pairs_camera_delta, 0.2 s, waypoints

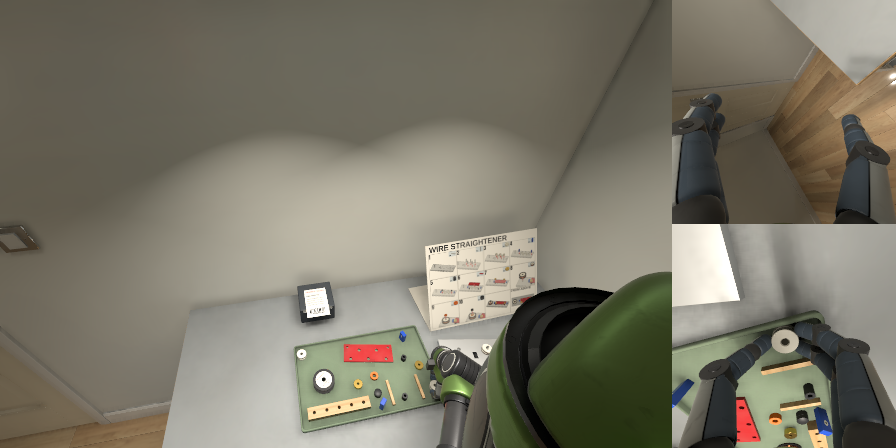R 291 470 923, 0 77 63, 1 63 -77, 23, tips 0 -21 146, 12 20 147, -12 19 148. L -427 511 536, -48 16 86, 44 90 7, 126, tips 0 75 145, 12 -74 147, -12 -74 147. Base. Camera 1771, 0 -77 -63

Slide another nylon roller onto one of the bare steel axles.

R: position x=+0 y=+0 z=+0 grip=-15 thumb thumb_x=+0 thumb_y=+5 thumb_z=-2 index index_x=+0 index_y=-3 index_z=-1 middle middle_x=+0 middle_y=-4 middle_z=-2 | L: position x=+0 y=+0 z=+0 rotation rx=+0.0 ry=+0.0 rz=+0.0 | base forward=+0 left=+0 turn_left=+0.0
